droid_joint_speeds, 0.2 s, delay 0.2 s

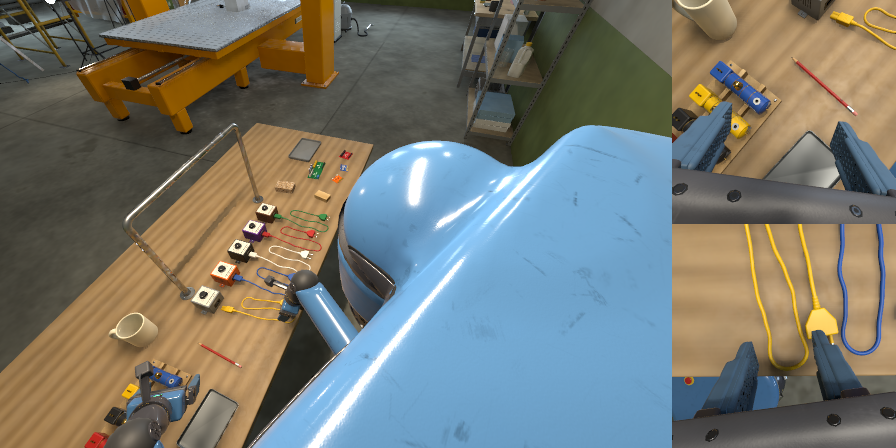R joints 23 -13 103 16 -74 133, 408 -291 61, 35 14 -93, 36 -93 0, 52. L joints -23 -8 116 4 -72 154, 470 33 185, 51 -29 -81, -71 -68 -20, 94. Torso joints 805. Camera 71 -66 928, 34 -55 -76, -85 -52 0

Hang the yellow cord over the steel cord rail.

[-0.28, -0.03, -0.24, -0.15, 0.41, 0.52, 0.79, 0.00, 0.00, 0.00, 0.00, 0.00, 0.00, 0.00, 0.000]
